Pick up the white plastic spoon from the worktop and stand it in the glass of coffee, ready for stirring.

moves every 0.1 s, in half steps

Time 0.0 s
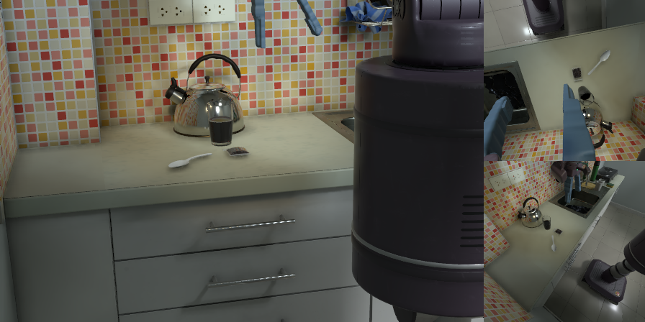C517 R511559672501600499402500480116e533456624

R501496498500500500494
R488506493499504502500
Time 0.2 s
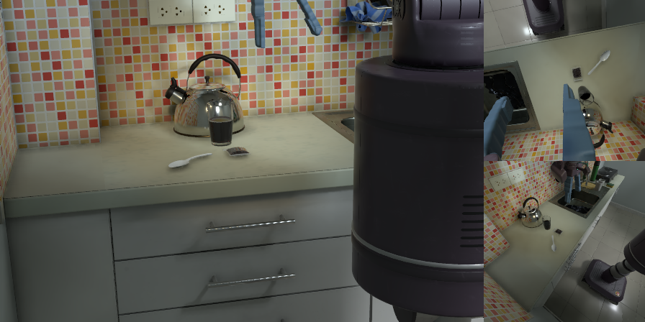C517 R511559672501600499402500480113e533456624

R469520486494512506485
R448534479490520508500
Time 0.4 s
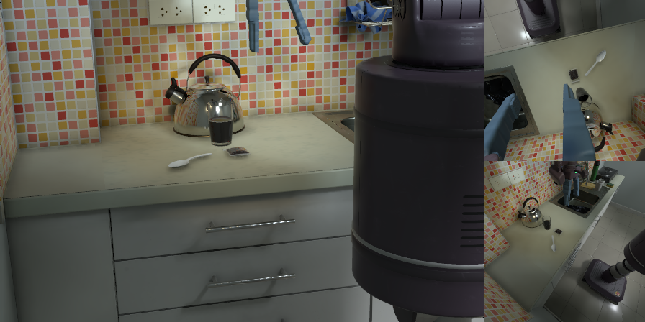C517 R506563670498600496401498486101e532458625

R433544472489524510489
R423552469488526512500
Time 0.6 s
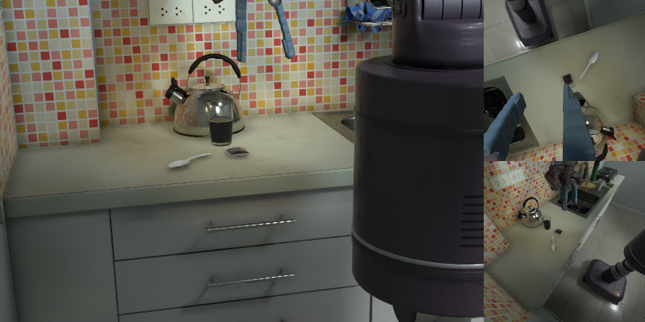C517 R499568667494600492400494496090e529462627

R422550471487528513487
R421548472489528515500
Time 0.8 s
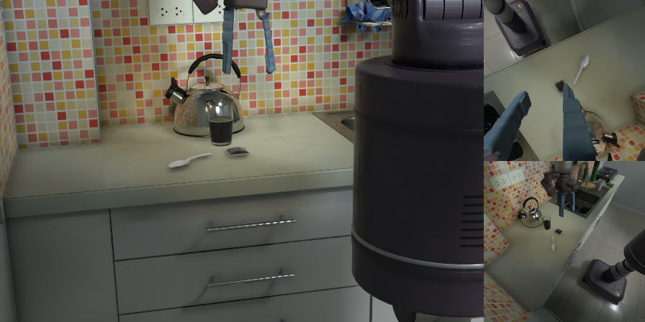C517 R492573664491599488400491504080e527468629

R419550471491528516487
R421550472493528517500
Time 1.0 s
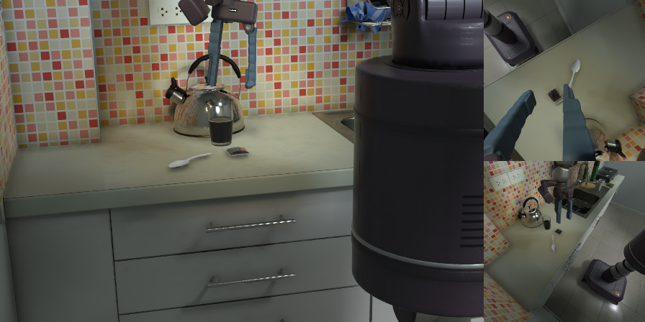C517 R481581660483597485403486518067e524473630

R422548475493528517490
R421548472494528518500
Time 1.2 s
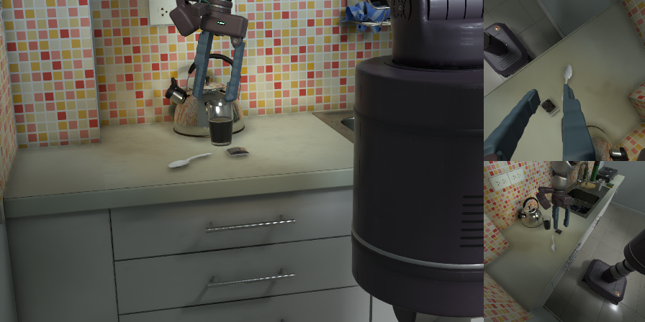C517 R472587657476596483406482529059e521478630

R422548475494530518494
R433552477494528518500
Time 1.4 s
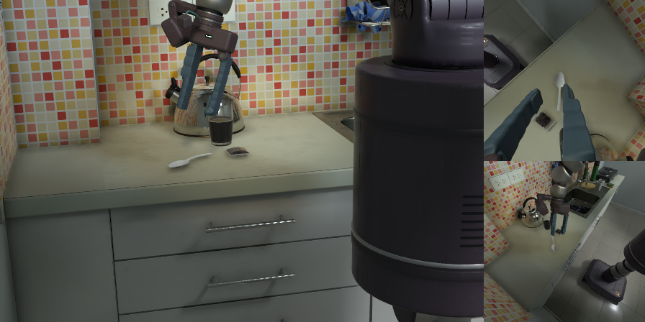C517 R463592654469594484411478540053e518482630

R445560484497524517500
R462564489499520513500
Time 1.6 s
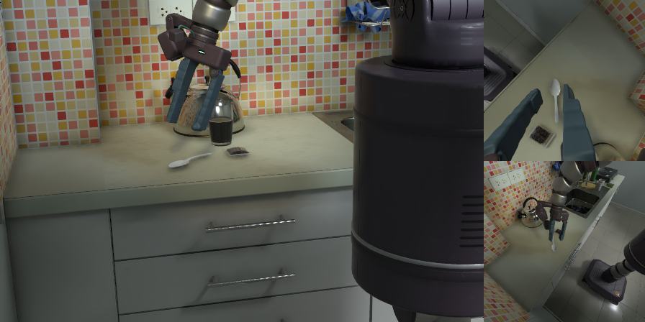C517 R458600653463592484416474548053e516488630

R481566493499514509500
R494562499501510505500
